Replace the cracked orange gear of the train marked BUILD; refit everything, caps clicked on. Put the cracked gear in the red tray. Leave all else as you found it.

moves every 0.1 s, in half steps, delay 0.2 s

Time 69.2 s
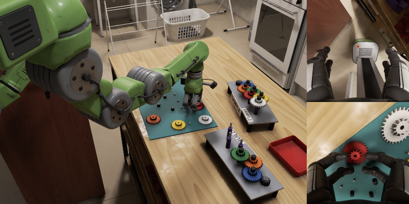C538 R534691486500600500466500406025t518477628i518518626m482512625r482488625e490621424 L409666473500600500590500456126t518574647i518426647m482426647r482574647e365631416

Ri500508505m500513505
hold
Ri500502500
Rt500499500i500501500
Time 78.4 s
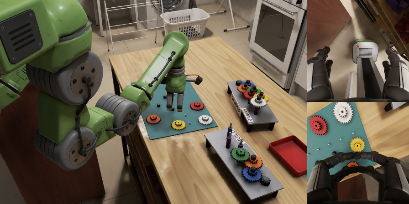C538 R511670462500600499492499400008t518487630i518511631m482506630r482494630e470627400 L409666473500600500590500456126t518574647i518426647m482426647r482574647e365631416

R429528585503472500500
R431528586503472500500
R432530585503472500500
R434532581503472500500
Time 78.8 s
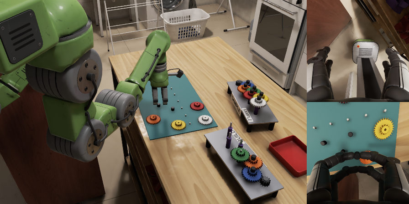C538 R496676479500600499512499401008t518487630i518511631m482506630r482494630e468628411 L409666473500600500590500456126t518574647i518426647m482426647r482574647e365631416

R441534573503474500500
R457540552503482500500
R475544530
R490542510
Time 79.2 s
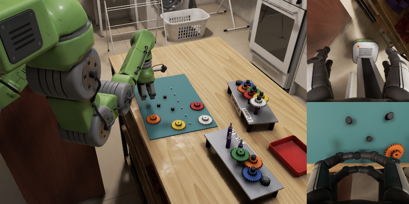C538 R483684496500600499531499405008t518487630i518511631m482506630r482494630e465628422 L409666473500600500590500456126t518574647i518426647m482426647r482574647e365631416

R500532500t500503498i500495497m500496498r500504498
R503516498t500501499i500498499m500499499r500501499
Rt500499500i500501500m500501500r500499500
R502500499t500499500i500501500m500501500r500499500
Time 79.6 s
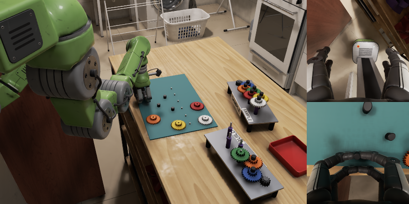C538 R481692498500600499532499405009t518487630i518511631m482506630r482494630e464630423 L409666473500600500590500456126t518574647i518426647m482426647r482574647e365631416

Rt500498500i500502500m500502500r500498500
Rt500498500i500503500m500502500r500498500
Rt500494500i500506500m500507500r500493500
Rt500492500i500509500m500510500r500489500
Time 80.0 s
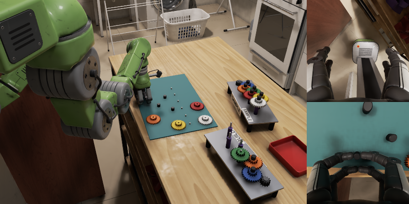C538 R481692498500600500532500405012t518484631i518513631m482508630r482492630e464630423 L409666473500600500590500456126t518574647i518426647m482426647r482574647e365631416

Rt500492500i500509500m500509500
Ri500507500
Rt500497501
Rt500499501i500499500
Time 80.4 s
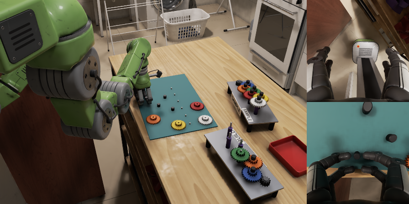C538 R481692498500600500532500405028t518477630i518521630m482517630r482482630e465630423 L409666473500600500590500456126t518574647i518426647m482426647r482574647e365631416

Rt500500501i500497500
Rt500504500
Rt500505499i500498499m500497499r500503499
Rt500507498i500496498m500494498r500506498
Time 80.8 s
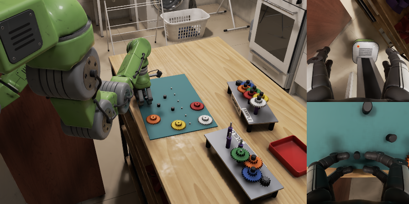C538 R481692498500600500532500405028t518476631i518521630m482518630r482481630e465630423 L409666473500600500590500456126t518574647i518426647m482426647r482574647e365631416

Rt500505498i500496498r500506498
Rt500500501i500500501m500503501r500498501
hold
Rr500495502
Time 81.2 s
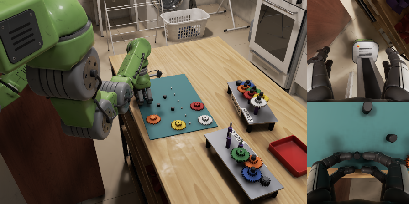C538 R481692498500600500532500405018t518483629i518517629m482514629r482486629e465630423 L409666473500600500590500456126t518574647i518426647m482426647r482574647e365631416

hold
hold
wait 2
R500478497t500497500i500502500m500502500r500497500
R502458496
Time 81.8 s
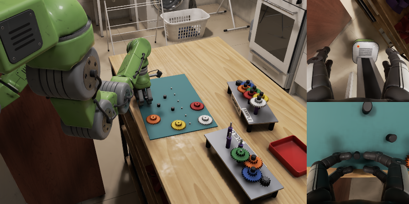C538 R481692498500600500532500405022t518481630i518519630m482519630r482481630e465630423 L409666473500600500590500456126t518574647i518426647m482426647r482574647e365631416

R513446484500504500500t500498500
R524446466500508500500i500502500m500502500
R543452442500516500500i500501500
R559462423498524501500t500499500i500501500r500499500
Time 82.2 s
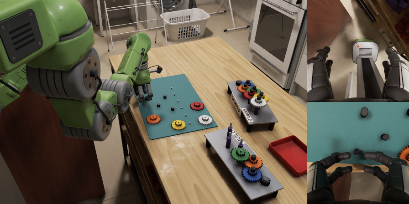C538 R483684497500600500530500405026t518478630i518521630m482521630r482479630e465628420 L409666473500600500590500456126t518574647i518426647m482426647r482574647e365631416

R567468414497528500500i500501500m500501500
R568470412497528500500m500501500r500498500
R568472412497528500500t500499500i500501500r500499500
R568474412497528500500t500499500i500501500m500501500r500499500
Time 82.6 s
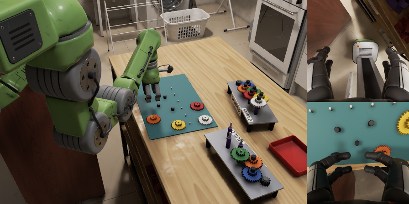C538 R495676481500600501514501401028t518477630i518522630m482522630r482478630e468629409 L409666473500600500590500456126t518574647i518426647m482426647r482574647e365631416

R568472412497528500500i500501500m500501500r500499500
R568470412497528500500t500499500i500502500m500502500
R570470411497528500500t500499500r500499500
R570472411497528500500t500499500r500499500
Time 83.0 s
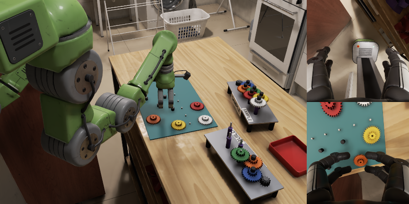C538 R509670464500600501495501400030t518477630i518523631m482523631r482477631e470627399 L409666473500600500590500456126t518574647i518426647m482426647r482574647e365631416

R570474411497528500500t500499500r500499500
R568474412497526500500t500499500i500501500m500501500r500499500
R568474412497526500500r500499500
R567474411500528500500
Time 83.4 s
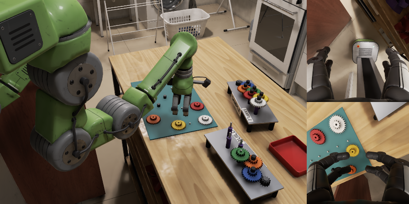C538 R524664446500600501475501403033t518476630i518525631m482525631r482476631e473624392 L409666473500600500590500456126t518574647i518426647m482426647r482574647e365631416

R568472412499528498500
R568474412497528500500
R568480412497528500500
R567492411499528498500
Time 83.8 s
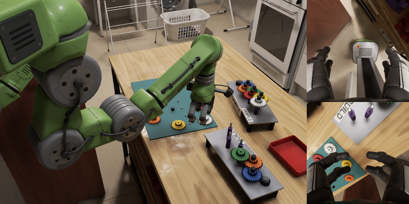C538 R538659428500600501457501410034t518475630i518525631m482525631r482475631e478620387 L409666473500600500590500456126t518574647i518426647m482426647r482574647e365631416

R565510415499526498500
R557524424499524498500
R545528441499518498500
R530522461499512498500
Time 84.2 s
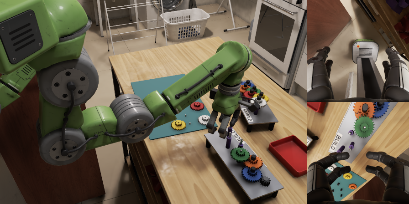C538 R552659410499600500440500420034t518475630i518525631m482525631r482475631e485620383 L409666473500600500590500456126t518574647i518426647m482426647r482574647e365631416

R514510479499506498500
R502502493
hold
hold
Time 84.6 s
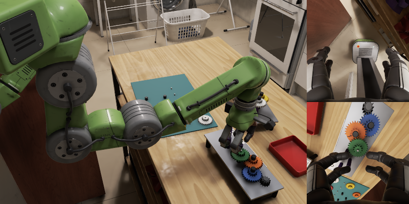C538 R558663403499600500434500425034t518475630i518525631m482525631r482475631e487622382 L409666473500600500590500456126t518574647i518426647m482426647r482574647e365631416

hold
hold
R497498500
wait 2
R497508500500510500500
R498518501500520500500
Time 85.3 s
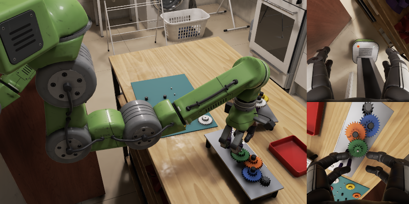C538 R558663403500600500434500425034t518475630i518525631m482525631r482475631e487622382 L409666473500600500590500456126t518574647i518426647m482426647r482574647e365631416

R500526503502520499500
R498528501502514499500
R497530500500508500500
R497526500t500503500i500497500m500497500r500503500
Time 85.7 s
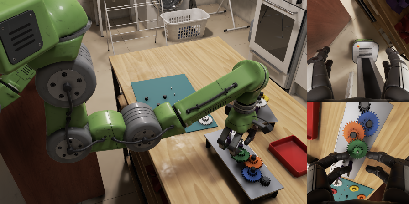C538 R558667404500600500426500433034t518475630i518525631m482525631r482475631e487626382 L409666473500600500590500456126t518574647i518426647m482426647r482574647e365631416

R497516500t500505500i500495500m500495500r500505500
R497508500i500495500m500495500r500505500
Rt500503500i500495500m500495500r500505500
Ri500495500m500495500r500505500
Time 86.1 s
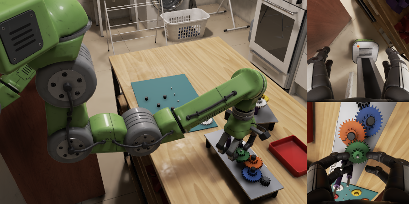C538 R558672404500600500424500435028t518479630i518523630m482522631r482478631e487629382 L409666473500600500590500456126t518574647i518426647m482426647r482574647e365631416

Rt500497500i500495500m500495500r500505500
Ri500501500m500495500r500505500
Rm500495500r500505500
Rm500495500r500505500
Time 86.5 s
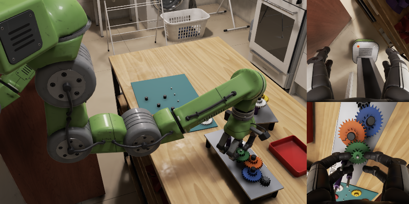C538 R558672404500600500424500435024t518479630i518519630m482517631r482483631e487629382 L409666473500600500590500456126t518574647i518426647m482426647r482574647e365631416

Rt500499501i500501501m500495500r500505500
Rm500495500r500505500
Rm500495500r500505500
Rm500495500r500505500
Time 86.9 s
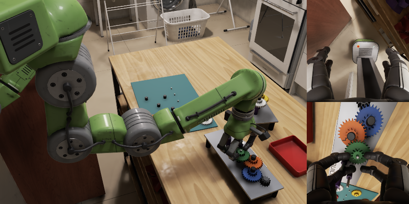C538 R558672404500600500424500435026t518477630i518520630m482511631r482489631e487629382 L409666473500600500590500456126t518574647i518426647m482426647r482574647e365631416

Rm500495500r500505500
Rt500506499i500496498m500497497r500503497
Rt500509497i500491496m500493494r500507494
Rt500511497i500487495m500490492r500510492
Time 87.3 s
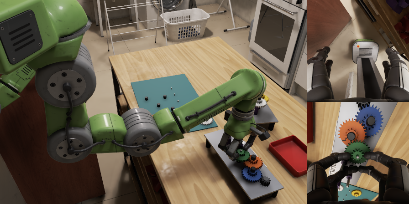C538 R558672404500600500424500435026t518478630i518520630m482507631r482493631e487629382 L409666473500600500590500456126t518574647i518426647m482426647r482574647e365631416

Rt500508497
Rt500509497i500487495m500489494r500511494
hold
hold
